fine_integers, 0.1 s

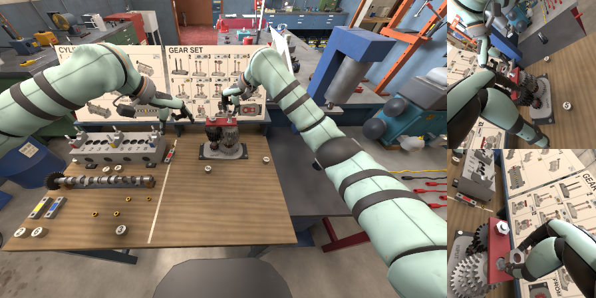R 610 -37 228, 0 0 -100, 64 77 0, 13, tips 13 21 105, 12 55 105, 5 38 53. L 488 124 262, 0 0 -100, -50 87 0, 56, tips 13 7 104, 13 -85 105, 6 -36 62. Base. Head -1 41. Camera 142 -1 549, 66 -2 -75, -2 -100 0
61032,-3690,22754,10718,29497,16,1321,1273,2052,10457,1243,5512,10550,549,3755,5318,48790,12360,26214,-8057,30357,-58,5576,1303,741,10424,1288,-8546,10461,562,-3644,6204,0,0,0,-225,7204

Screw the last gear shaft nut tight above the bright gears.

61077,-3617,22488,10720,29496,14,0,1356,3160,10202,1413,4319,10211,548,3758,5312,48801,12363,26210,-8057,30360,-62,5521,1308,737,10438,1293,-8567,10456,562,-3644,6215,7,1,0,-228,7202
